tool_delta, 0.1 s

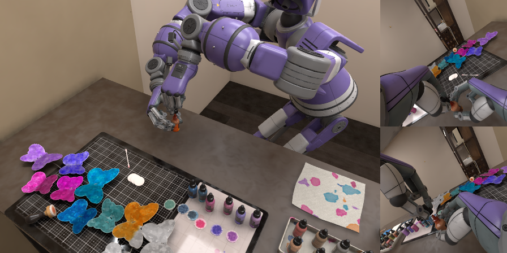R -50 556 620, 67 39 -63, -69 0 -73, 18, tips 15 30 124, 24 63 125, 6 64 125, -10 43 56. L -47 497 618, 1 100 0, 51 -1 86, 5, tips 15 -33 124, 15 -61 126, 7 -44 67, -10 -41 60. Camera 659, 0 68 73, 100 0 0

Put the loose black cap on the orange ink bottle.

R500500500500500500485t503525490i498488496m500489495r500500500 L501499510499501500495t501494498i500506498m500500499r500499499
